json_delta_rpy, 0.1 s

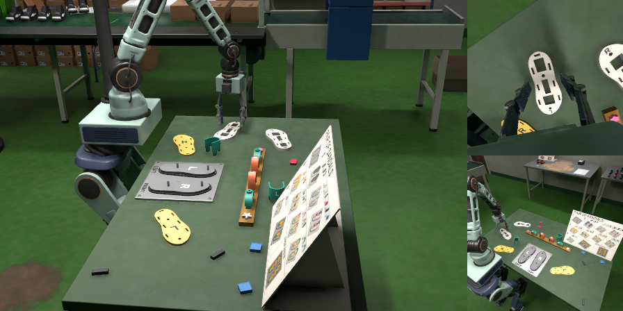R 367 184 863, 0 0 -100, 98 -22 0, 74. Base. Camera 642 -1670 1616, -13 89 -43, 99 13 -3

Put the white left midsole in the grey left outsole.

{"arm": {"position": {"x": 0.1, "y": 0.0, "z": -4.1}}}
